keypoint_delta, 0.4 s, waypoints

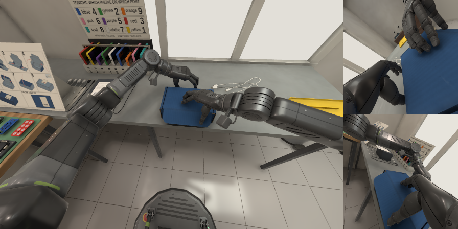R 73 374 297, -33 93 16, -60 -34 72, 96, tips 16 -13 123, 21 101 126, 4 106 125, -13 107 122, -28 104 102. L 68 394 467, 37 92 13, -93 35 15, 66, tips 15 -6 124, 24 -87 126, 7 -87 125, -10 -40 66, -22 -39 59. Base. Head 8 40. Camera 447, -3 80 60, 100 3 0

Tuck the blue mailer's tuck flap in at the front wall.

R479482501511492465549530502t495505501i500504498m500500500r500500500l500500500 L500500501t500500500i500501499r500500500l500500500 B500500500
